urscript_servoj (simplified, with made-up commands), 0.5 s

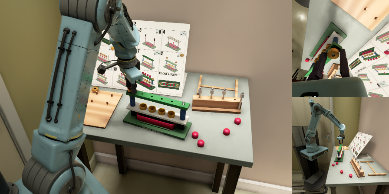R joints -11 25 23 112 -27 53 40, 457 216 149, 0 0 -100, 23 97 0, 36. Torso joints 523. Base. Camera -27 -457 736, 50 60 -62, 75 -66 -3
servoj([-0.1921, 0.4279, 0.3944, 1.9533, -0.4715, 0.9304, 0.6938])
rq_move(128)
set_torso([0.523])
set_base([0.000, 0.000, 0.0000])

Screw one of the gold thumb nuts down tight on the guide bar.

servoj([0.0180, 0.4437, 0.6716, 2.0157, -0.6332, 0.9395, -0.2555])
rq_move(130)
set_base([0.000, 0.000, 0.0001])
